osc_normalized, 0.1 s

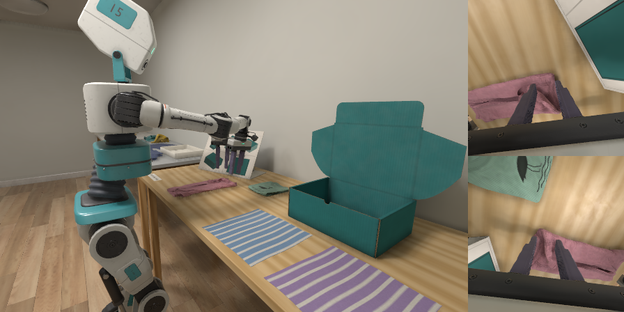R 557 -40 83, -14 10 -99, -98 -16 12, 40. L 553 88 83, -14 -11 -98, 98 -12 -12, 40. Base. Camera -85 -1043 405, 53 83 -20, 84 -54 0

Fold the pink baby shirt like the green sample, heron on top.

[0.003, 0.002, -0.039, -0.002, 0.006, -0.019, 0.38, 0.004, -0.002, -0.036, 0.007, 0.003, 0.014, 0.37, 0.000, 0.000, 0.000]
